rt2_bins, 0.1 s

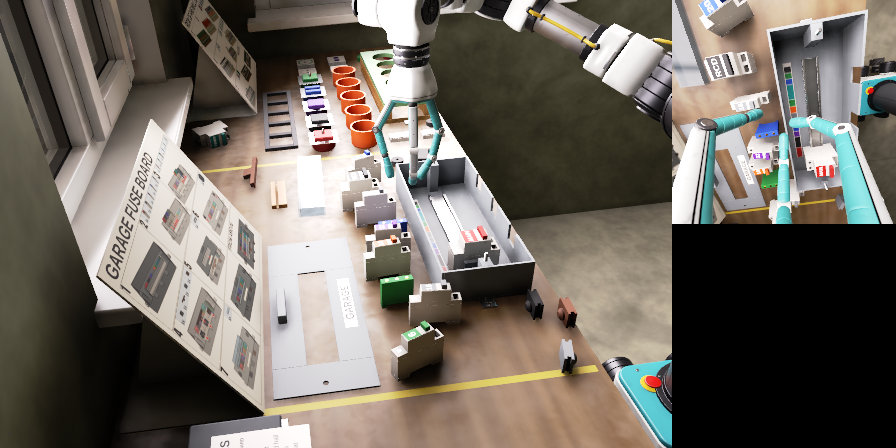R 602 -172 118, 0 8 -100, -77 64 5, 37, tips 0 -44 202, 14 8 200, -13 7 199. Base. Camera 822 768 666, -7 -83 -56, -99 12 -6

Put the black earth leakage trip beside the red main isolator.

0 137 112 128 125 127 155 194 128 125 128 128 128 128 128 128 128 128 128 128
